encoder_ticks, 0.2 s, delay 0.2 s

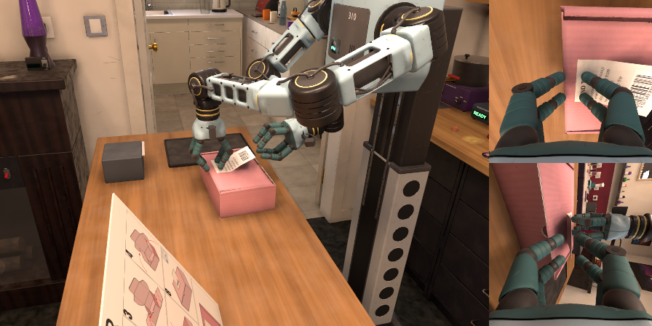R joints 46 10 -116 114 -31 -111 104, 332 20 114, 95 6 -31, 31 2 95, 15, tips 19 -16 131, 19 15 131, -19 15 131, -19 -16 131. L joints 66 17 -81 77 70 -87 63, 477 32 85, -3 -1 -100, -100 -7 3, 21, tips 19 23 129, 19 -15 129, -19 -15 129, -19 22 129. Torso joints 814. Base. Camera 624 974 570, -22 -86 -45, -97 24 1
2571,2165,732,3350,1696,790,3228,15,19,-16,131,19,15,131,-19,15,131,-19,-16,131,2803,2241,1123,2929,2844,1060,2766,21,19,23,129,19,-15,129,-19,-15,129,-19,22,129,814,0,0,2048

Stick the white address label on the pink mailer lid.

2557,2171,739,3354,1682,793,3214,16,19,-17,131,19,16,131,-19,16,131,-19,-16,131,2795,2238,1113,2917,2824,1082,2766,28,19,23,130,19,-21,129,-19,-21,130,-19,22,130,813,0,0,2048
